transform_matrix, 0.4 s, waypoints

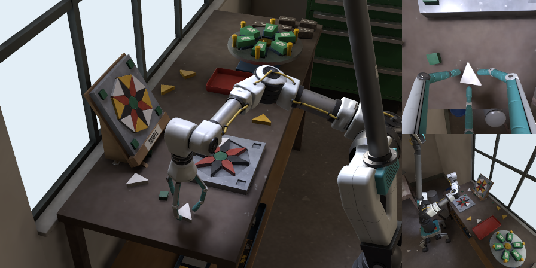R 572 234 824, 0 0 -100, -95 32 0, 50, tips 0 -32 199, 27 16 199, -27 16 200. Base. Camera -59 1149 1974, 42 -67 -61, -85 -52 -1
matrix: -0.324 -0.946 0.002 0.572 -0.946 0.324 0.003 0.234 -0.004 -0.001 -1.000 0.824; gripper: 0.050; thumb: 0.000 -0.032 0.199; index: 0.027 0.016 0.199; middle: -0.027 0.016 0.200
base: 0.000 0.000 0.000

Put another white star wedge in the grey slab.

matrix: -0.325 -0.946 0.002 0.573 -0.946 0.325 0.004 0.234 -0.005 -0.001 -1.000 0.818; thumb: 0.000 -0.032 0.200
